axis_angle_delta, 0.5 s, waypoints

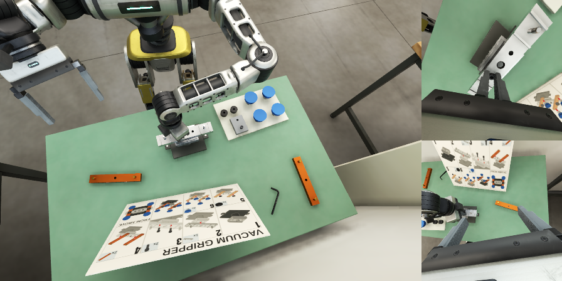R 429 -155 348, 52 24 -82, 42 -91 0, 110. L 430 53 103, 0 0 -100, 84 55 0, 12. Base. Camera 690 119 762, -32 8 -94, 13 99 4

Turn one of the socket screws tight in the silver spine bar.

right position: 0.0 0.0 0.0
left position: 0.1 0.0 0.0; rotation: 0.00 0.00 1.00 19.8; gripper: 2.5
base: 0.0 0.0 0.0
